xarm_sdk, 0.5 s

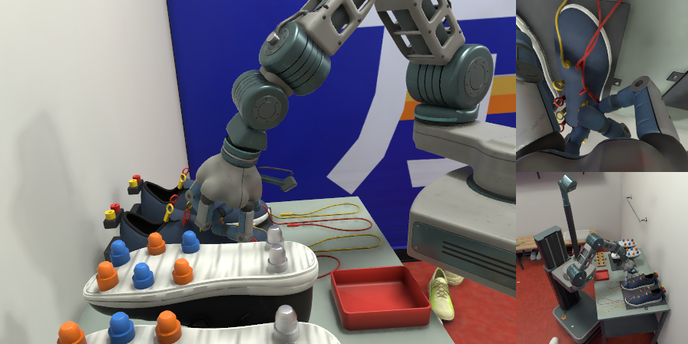R 414 378 95, 37 19 -91, -23 97 11, 84, tips 0 -126 136, 7 0 130, 0 -23 99, -8 0 132. Base. Camera -122 708 433, 72 -60 -34, -66 -75 -7
arm.set_servo_cartesian([413.6, 378.0, 94.5, 173.3, 23.5, -169.4])
arm.set_gripper_position(445)
arm.move_thumb(0.0, -126.1, 135.7)
arm.move_index(7.1, 0.0, 129.9)
arm.move_middle(0.0, -23.1, 98.7)
arm.move_ring(-8.3, 0.0, 131.6)
base.move(0.0, 0.0, 0.0)

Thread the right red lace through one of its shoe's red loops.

arm.set_servo_cartesian([409.3, 381.3, 99.6, 174.1, 24.2, -167.6])
arm.move_thumb(0.0, -126.4, 135.3)
arm.move_index(1.6, 0.0, 125.1)
arm.move_middle(0.0, -23.7, 99.1)
arm.move_ring(-1.7, 0.0, 126.0)
